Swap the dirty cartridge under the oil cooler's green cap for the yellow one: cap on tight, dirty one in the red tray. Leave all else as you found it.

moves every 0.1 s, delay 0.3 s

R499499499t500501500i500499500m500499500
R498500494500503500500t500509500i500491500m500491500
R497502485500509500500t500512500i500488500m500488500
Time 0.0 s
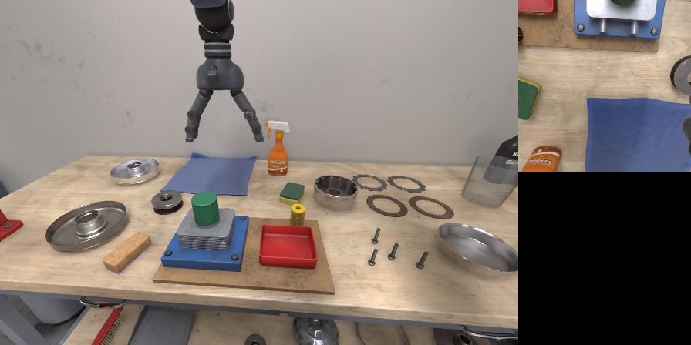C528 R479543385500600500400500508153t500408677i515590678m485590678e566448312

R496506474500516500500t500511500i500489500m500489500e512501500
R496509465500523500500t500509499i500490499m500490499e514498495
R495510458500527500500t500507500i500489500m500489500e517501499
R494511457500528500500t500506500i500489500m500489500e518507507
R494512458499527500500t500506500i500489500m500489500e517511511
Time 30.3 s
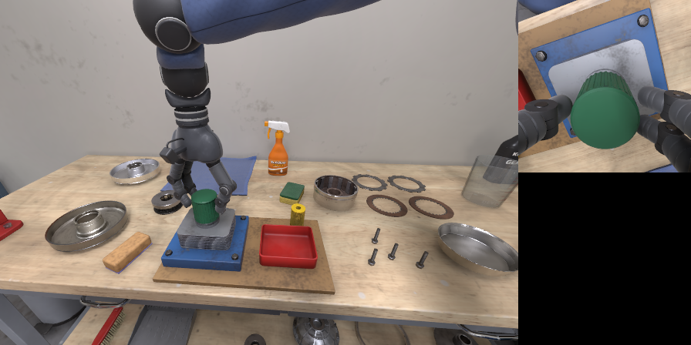C528 R471570349500600500411500545056t500460677i515538678m485538678e577462327

Rt500533488i500476493m500476493
R499499499500499500500
R499499500500489500500t500534488i500474493m500475493
R498498500500474500500e499493494
R498498499500461500500
R499499499500454500500m500476493
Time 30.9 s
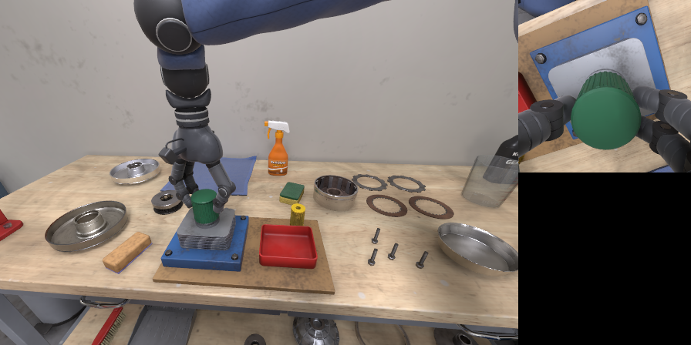C528 R471571349500600500412500547048t500464676i515535677m485534677e577463327

R499498499500451500500e496488489
R499498499500450500500
R498499499501451500500e495487487
R499499499500451500500
R499498499500451500500
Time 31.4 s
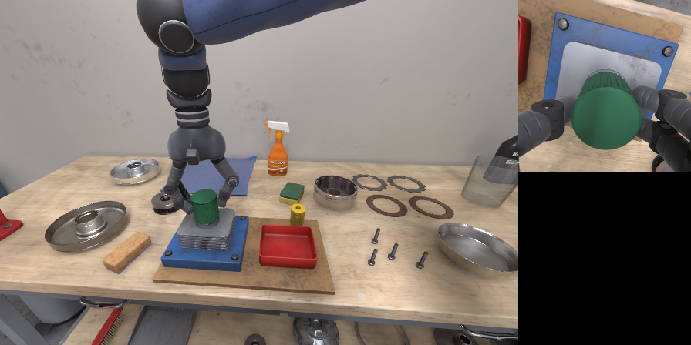C528 R471571349500600500402500480048t500464676i515535678m485534677e576458323

R499498499500450500500e495488487
R499498498501449500500
R499498498501449500500e493487485
R500498499500449500500
R500499499500448500500e493488485
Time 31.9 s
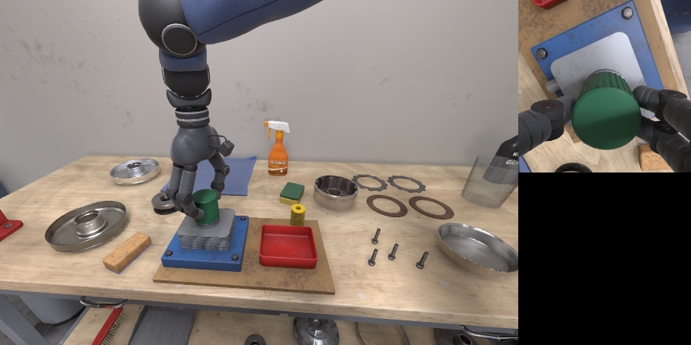C528 R471571349500600499456499410048t500464676i515535678m485534677e574452316

R500498499500448500500
R500498498500449500500
R500498499500449500500e492488484
R501498499501449500500
R501498499501448500500e490488482
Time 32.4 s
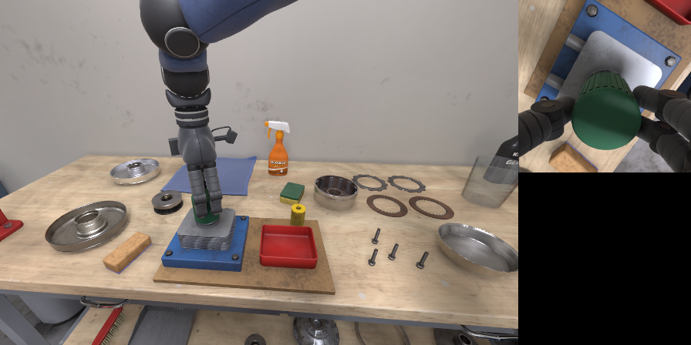C528 R470571349500600500548500412048t500464676i515534678m485534677e570445308

R501498500500449500500
R501498500500449500500e489489483
R501497500500449500500
R501497500500449500500
R500497500500448500500e487490482
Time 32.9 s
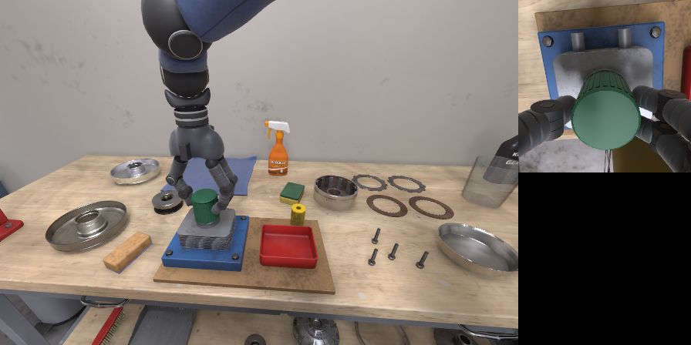C528 R470571349500600500599500488048t500464676i515534678m485534677e565439299

R500496501500448500500
R500496501500449500500
R500495501500452500500
R500495501500461500500e499498496
R500497500500473500500e508504509
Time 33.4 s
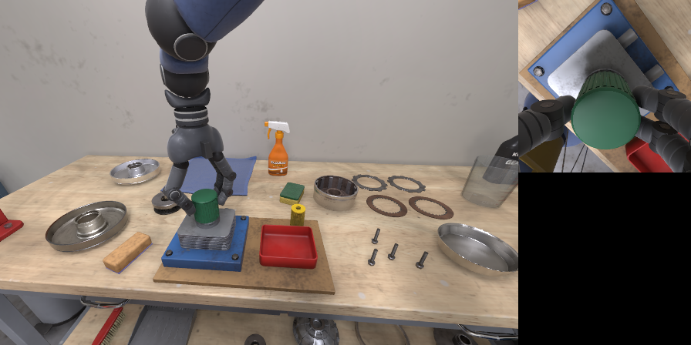C528 R471571349500600500567500574048t500464676i515534678m485534677e558433289

R500499500500486500500
R499499499
hold
hold
R499488499e509503505
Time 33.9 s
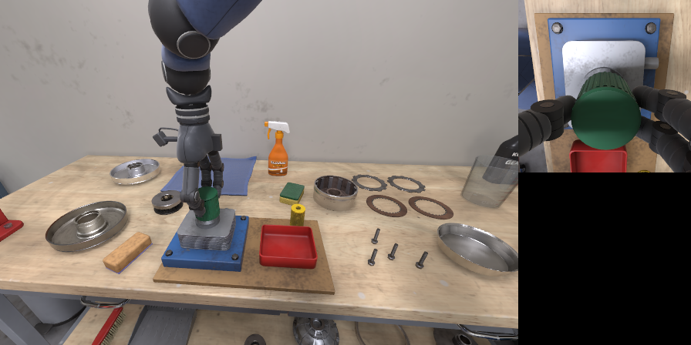C528 R471570349500600499513501599048t500464676i515534678m485534677e557432287

R499476500e516503505
R499467500e513498496
R500463501
R505465509500503500500
R511472520500507500500
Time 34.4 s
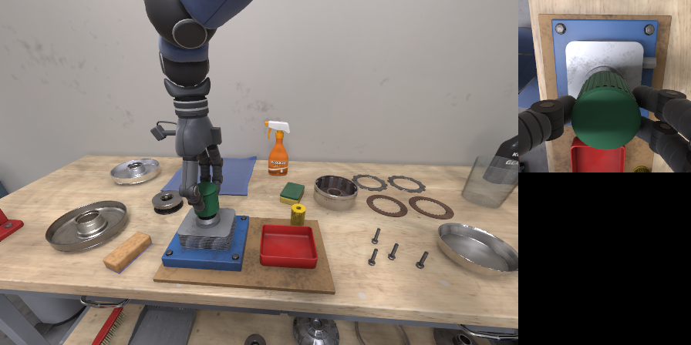C528 R471565349500600500512500599048t500464676i515534678m485534677e561433288

R520483533500511500500
R525491542500513499500
R528496545500514499500
R528498546501515499500
R528500545501515500500
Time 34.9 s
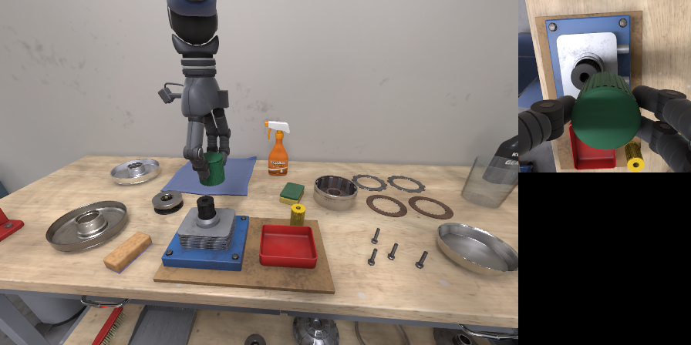C528 R476550358499600500522500598048t500464676i515534678m485534677e565431284

R527502544501514500500
R526510543501514499500
R524520540501513499500
R518534531501510499500
R512545521501506499500
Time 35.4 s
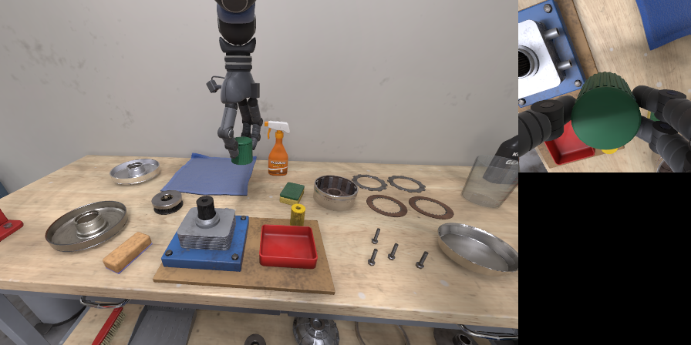C528 R492549382499600499546501589048t500464676i515534678m485534677e566435293

R506551510501503499500
R501553503
R499553499
R499551498e513529533
R499541499e514527530
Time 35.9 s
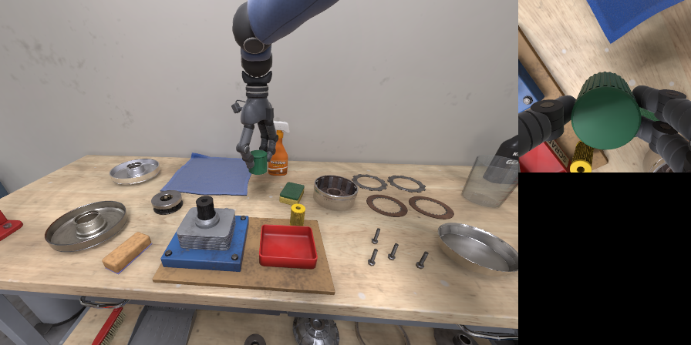C528 R501569397500600499560501580048t500464676i515534678m485534677e568445308

R500530499e507520521
R499517499e502511511
R498510498t500526492i500480494m500482495e500508508
R499505499t500509498i500493499m500494499e500505505
R499502499t500499500i500501500m500501500e500503504
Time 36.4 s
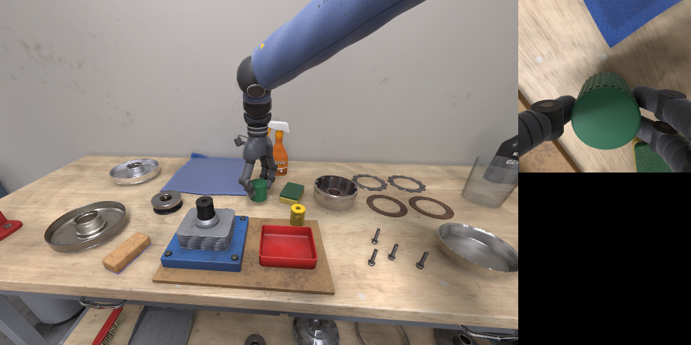C528 R501593397500600500560500580048t500464676i515534678m485534677e572457321

Rt500498500i500502500m500502500e500502503
R499500499t500497500i500503500m500503500
Rt500496500i500504500m500504500
Rt500491500i500509500m500510500
Rt500493500m500508500
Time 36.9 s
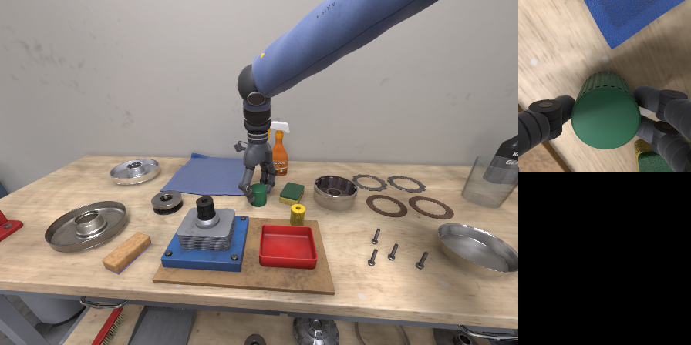C528 R501597397500600500560500580052t500462676i515536678m485536678e573459323

R499496499
R499487499i500502500
R499475499
R499462499
R498453498
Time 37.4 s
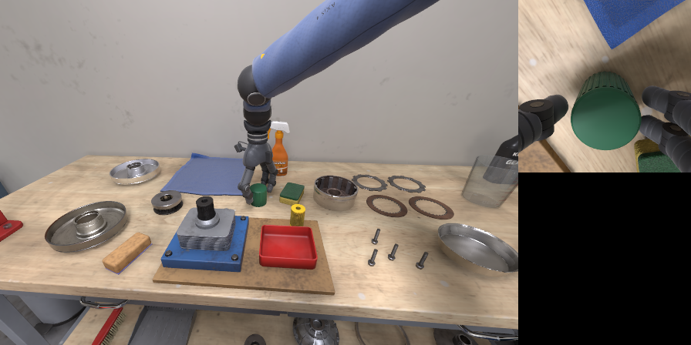C528 R501597397500600500560500580069t500454676i515545678m485545678e573459323

R496448495
R493450489
R487455481
R482461473t500505500i500495500m500495500e494483476
R477472465e496486479
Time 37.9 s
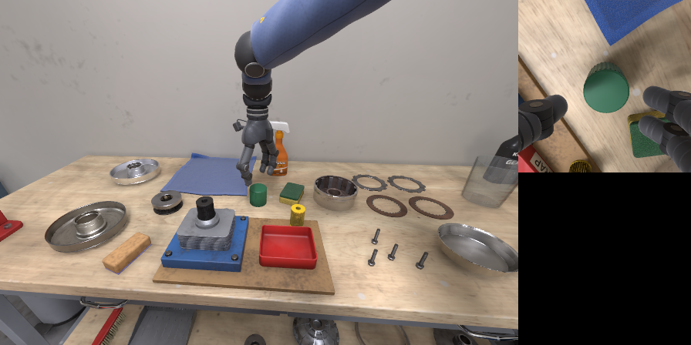C528 R501577397500600500560500580070t500453676i515545678m485545678e573450314

R474482459i500495500e498489484
R472492456t500503500e500493490
R471497455t500511499i500492499m500492499e500495493
R471500456t500503500i500497500m500497500e499497495
R472501456t500509499i500492499m500492499e498498496
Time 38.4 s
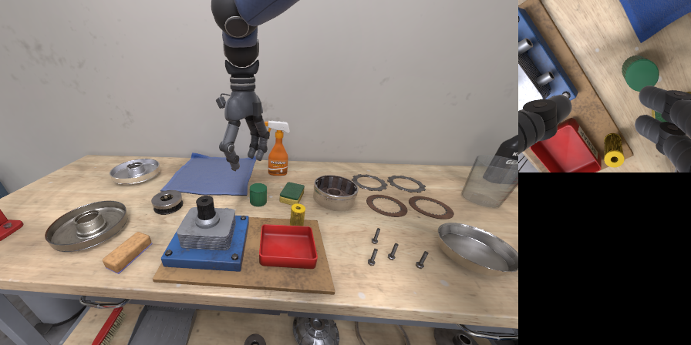C528 R491559382500600501560499580061t500457676i515541678m485541678e571441301

R472501456t500495501i500503501m500503501e498498498
R474501460e497499499
R480501469e497500500
R487501480i500502500e499501501
R494499490e501501502
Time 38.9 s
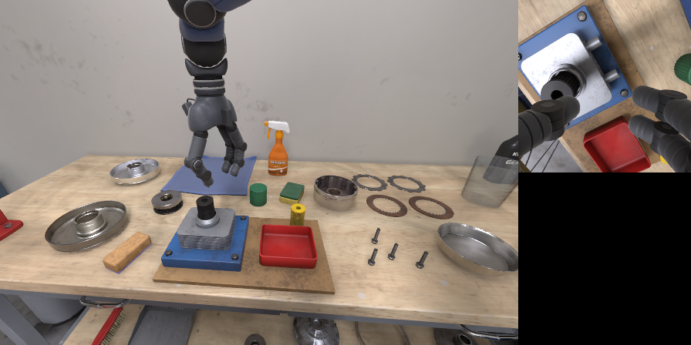C528 R476559358501600501560499580047t500465676i515535678m485535677e569438297

Re502501503
hold
hold
R498507499t500501500i500499500m500499500
R497515498t500505499i500496499m500496499
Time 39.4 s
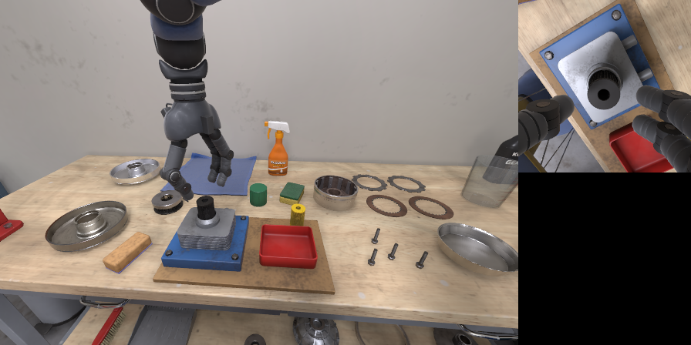C528 R471559349500600500560500580057t500459677i515539678m485539678e568437297

R498521498t500503500i500498500m500498500
R498522498t500506499i500495499m500495499
R499520498t500502500i500498500m500498500
R499515498t500505499i500496499m500496499
R499509499t500502501i500498501m500498501
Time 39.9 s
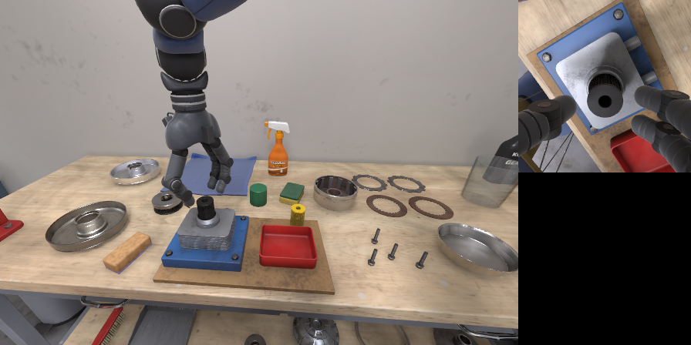C528 R470565349500600500560500580052t500462676i515537678m485537678e568440300

Rt500510501i500490501m500490501
R498500499t500510501i500489501m500490501
Rt500504500i500496500m500496500
Rt500509496i500494497m500494497
Rt500518492i500488495m500487495
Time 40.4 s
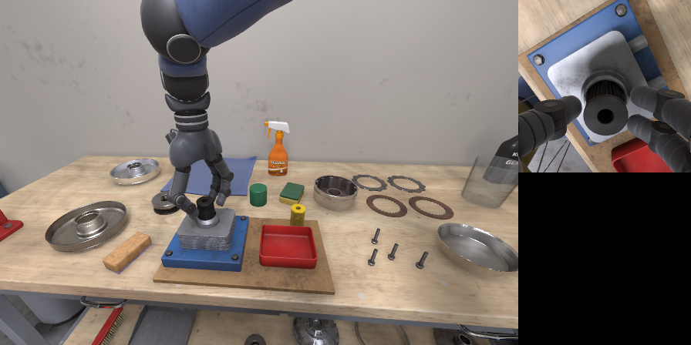C528 R470572349500600500560500580042t500468677i515532678m485532678e567442304

Rt500524490i500483494m500483494
Rt500522491
Rt500523491i500482494m500483494
hold
R500497499
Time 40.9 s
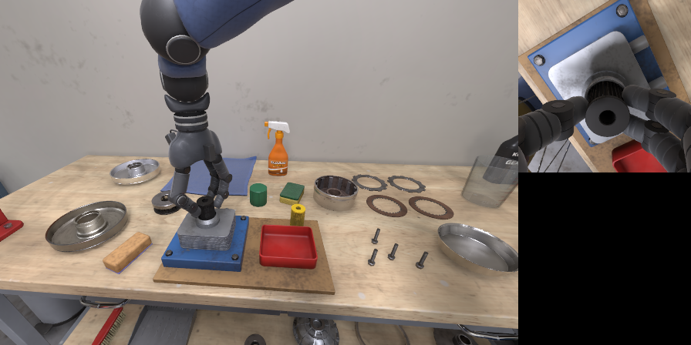C528 R470573349500600500560500580028t500475675i515525677m485525677e567442304

R500492500
R500486500e501495492
R500480500e502493489
R501476500e503492488
R508470499e510490483
R518465497e518488477
R533474495e530491478
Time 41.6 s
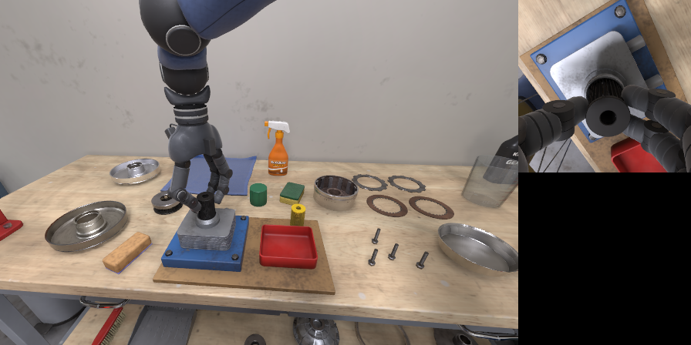C528 R471569349500600500560500580028t500475675i515525677m485525677e568441302

R545487494e538495481
R551496494e542498483
R552500493e547506491
R551502493e551512498
R551506493e547512495
